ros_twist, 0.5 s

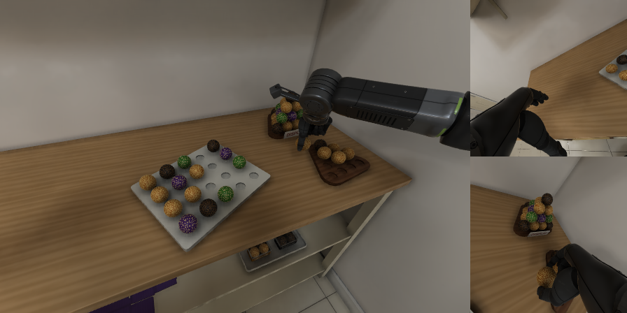R 572 -362 102, 0 0 -100, 72 -70 0, 25, tips 15 18 125, 15 71 125, 7 45 62, -10 43 56, -22 41 51. L 318 282 242, 0 0 -100, -88 -48 0, 96, tips 15 12 123, 21 -106 124, 4 -106 125, -13 -107 122, -28 -104 102. Base. Head -15 33. Camera 139 -22 450, 74 -21 -63, -25 -97 3

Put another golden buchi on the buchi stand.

right_twist: {linear: {x: -0.072, y: -0.220, z: 0.001}, angular: {x: 0.00, y: 0.01, z: -0.56}}
right_gripper: {position: 0.010}
right_thumb: {thumb_x: 0.000, thumb_y: 0.000, thumb_z: 0.000}
right_index: {index_x: 0.000, index_y: 0.000, index_z: 0.000}
right_middle: {middle_x: 0.000, middle_y: 0.000, middle_z: 0.000}
right_ring: {ring_x: 0.000, ring_y: 0.000, ring_z: 0.000}
right_little: {little_x: 0.000, little_y: 0.000, little_z: 0.000}
left_twist: {linear: {x: -0.001, y: -0.001, z: 0.001}, angular: {x: 0.00, y: 0.00, z: 0.00}}
left_gripper: {position: 0.096}
left_thumb: {thumb_x: 0.000, thumb_y: 0.000, thumb_z: 0.000}
left_index: {index_x: 0.000, index_y: 0.000, index_z: 0.000}
left_middle: {middle_x: 0.000, middle_y: 0.000, middle_z: 0.000}
left_ring: {ring_x: 0.000, ring_y: 0.000, ring_z: 0.000}
left_little: {little_x: 0.000, little_y: 0.000, little_z: 0.000}
cmd_vel: {linear: {x: 0.000, y: 0.000}, angular: {z: 0.000}}
head: {pan: 0.00, tilt: 0.00}
